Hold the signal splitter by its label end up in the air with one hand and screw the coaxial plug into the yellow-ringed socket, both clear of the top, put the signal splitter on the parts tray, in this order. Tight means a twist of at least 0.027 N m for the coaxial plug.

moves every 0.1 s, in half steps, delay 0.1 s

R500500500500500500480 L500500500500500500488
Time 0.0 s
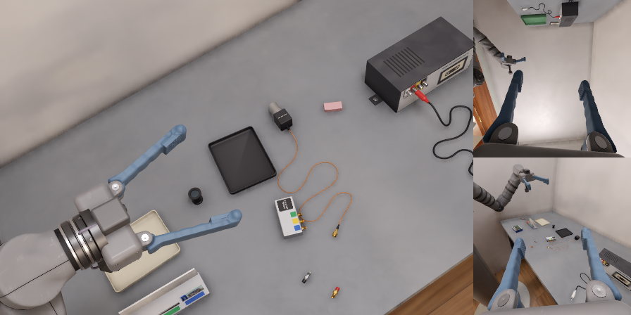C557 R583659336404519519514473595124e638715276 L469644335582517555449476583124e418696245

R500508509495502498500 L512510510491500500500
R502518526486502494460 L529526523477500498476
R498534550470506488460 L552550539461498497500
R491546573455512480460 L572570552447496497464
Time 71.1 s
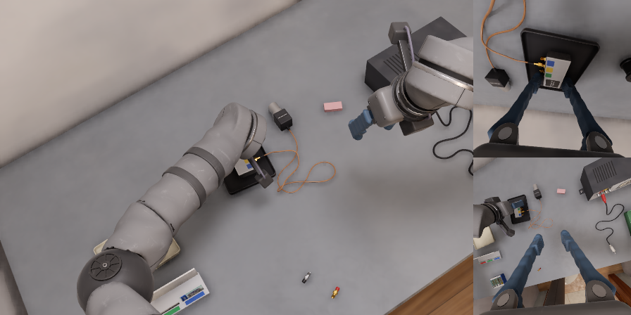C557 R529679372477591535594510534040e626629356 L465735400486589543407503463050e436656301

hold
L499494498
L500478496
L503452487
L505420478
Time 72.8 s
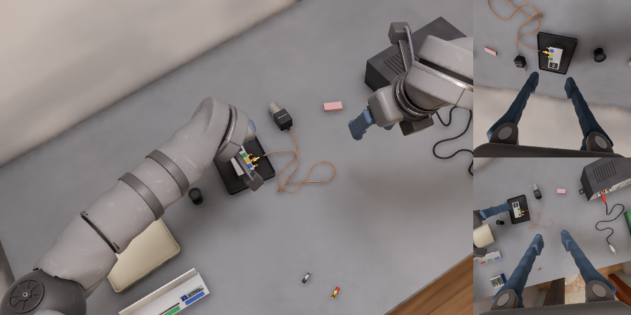C557 R529679372477591535594510534040e626629356 L466709388495588547406512468060e419643291

hold
hold
hold
hold
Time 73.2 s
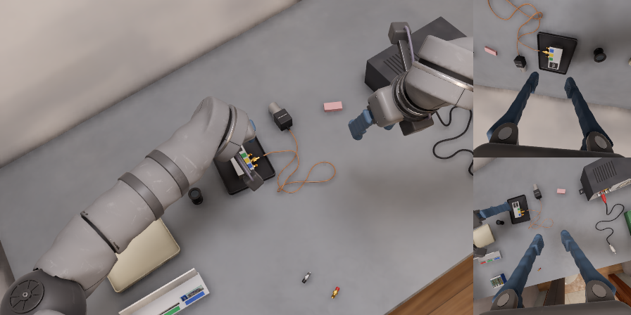C557 R529679372477591535594510534040e626629356 L466709388495588547406512468060e419643291

hold
hold
hold
hold
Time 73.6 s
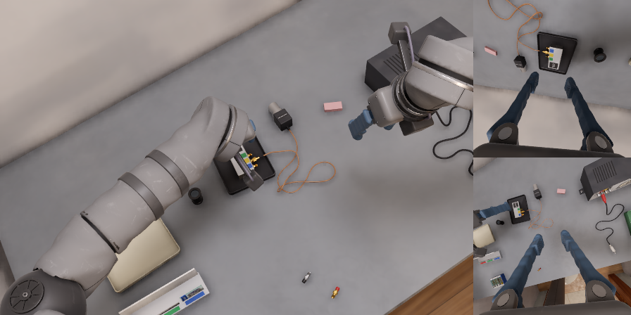C557 R529679372477591535594510534040e626629356 L466709388495588547406512468060e419643291

done
